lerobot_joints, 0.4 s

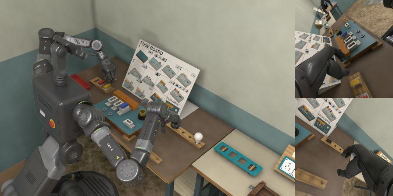R joints 145 106 -116 130 78 -81 26, 358 -416 171, 0 1 -100, 100 -1 0, 49, tips 15 14 124, 24 79 126, 6 79 126, -10 40 66, -21 39 60. L joints 120 58 -116 108 131 -56 -56, 423 181 128, 0 -1 -100, 0 100 -1, 34, tips 15 -22 124, 24 -71 126, 6 -72 125, -10 -40 66, -21 -39 59. Torso joints 223. Base. Camera -507 -1193 1272, 53 58 -62, 74 -67 1
{"right_j1.pos": 145.1, "right_j2.pos": 105.5, "right_j3.pos": -115.7, "right_j4.pos": 129.7, "right_j5.pos": 78.4, "right_j6.pos": -81.0, "right_j7.pos": 26.2, "right_grip.pos": 52, "right_thumb_x.pos": 15.1, "right_thumb_y.pos": 14.4, "right_thumb_z.pos": 124.3, "right_index_x.pos": 24.0, "right_index_y.pos": 78.8, "right_index_z.pos": 125.8, "right_middle_x.pos": 6.0, "right_middle_y.pos": 79.1, "right_middle_z.pos": 125.6, "right_ring_x.pos": -9.6, "right_ring_y.pos": 40.3, "right_ring_z.pos": 65.8, "right_little_x.pos": -21.3, "right_little_y.pos": 38.7, "right_little_z.pos": 59.9, "left_j1.pos": 120.2, "left_j2.pos": 57.8, "left_j3.pos": -116.5, "left_j4.pos": 108.1, "left_j5.pos": 130.7, "left_j6.pos": -55.8, "left_j7.pos": -55.5, "left_grip.pos": 36, "left_thumb_x.pos": 14.8, "left_thumb_y.pos": -22.3, "left_thumb_z.pos": 124.1, "left_index_x.pos": 24.0, "left_index_y.pos": -71.4, "left_index_z.pos": 125.6, "left_middle_x.pos": 6.2, "left_middle_y.pos": -71.8, "left_middle_z.pos": 125.3, "left_ring_x.pos": -9.8, "left_ring_y.pos": -40.1, "left_ring_z.pos": 65.6, "left_little_x.pos": -21.5, "left_little_y.pos": -39.2, "left_little_z.pos": 59.4, "t1.pos": 223.5, "forward.pos": 0.0, "left.pos": 0.0, "turn_left.pos": 0.0}

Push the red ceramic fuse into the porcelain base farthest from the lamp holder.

{"right_j1.pos": 145.2, "right_j2.pos": 105.4, "right_j3.pos": -115.4, "right_j4.pos": 129.7, "right_j5.pos": 78.6, "right_j6.pos": -81.3, "right_j7.pos": 26.3, "right_grip.pos": 51, "right_thumb_x.pos": 15.3, "right_thumb_y.pos": 14.1, "right_thumb_z.pos": 124.3, "right_index_x.pos": 23.9, "right_index_y.pos": 78.4, "right_index_z.pos": 125.7, "right_middle_x.pos": 6.0, "right_middle_y.pos": 79.1, "right_middle_z.pos": 125.6, "right_ring_x.pos": -9.7, "right_ring_y.pos": 40.4, "right_ring_z.pos": 65.3, "right_little_x.pos": -21.1, "right_little_y.pos": 38.6, "right_little_z.pos": 60.0, "left_j1.pos": 118.6, "left_j2.pos": 65.1, "left_j3.pos": -117.2, "left_j4.pos": 97.1, "left_j5.pos": 133.6, "left_j6.pos": -66.2, "left_j7.pos": -70.5, "left_grip.pos": 36, "left_thumb_x.pos": 15.0, "left_thumb_y.pos": -22.2, "left_thumb_z.pos": 124.1, "left_index_x.pos": 23.9, "left_index_y.pos": -70.8, "left_index_z.pos": 125.6, "left_middle_x.pos": 6.1, "left_middle_y.pos": -72.3, "left_middle_z.pos": 125.3, "left_ring_x.pos": -9.9, "left_ring_y.pos": -40.0, "left_ring_z.pos": 65.6, "left_little_x.pos": -20.8, "left_little_y.pos": -38.6, "left_little_z.pos": 59.7, "t1.pos": 222.0, "forward.pos": -0.1, "left.pos": 0.0, "turn_left.pos": 0.0}
